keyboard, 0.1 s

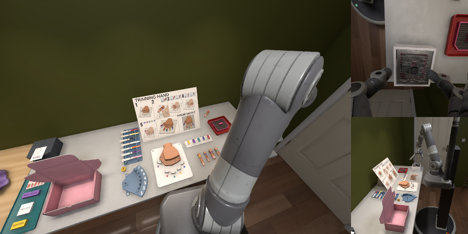R 483 585 430, -1 100 6, -32 -6 95, 73, tips 0 -49 176, 30 119 162, 0 48 178, -30 118 163. Base. Head -11 46. Camera 1601, 0 72 69, 100 0 0

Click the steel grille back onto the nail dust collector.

> a8 r6 s10 k1 z6
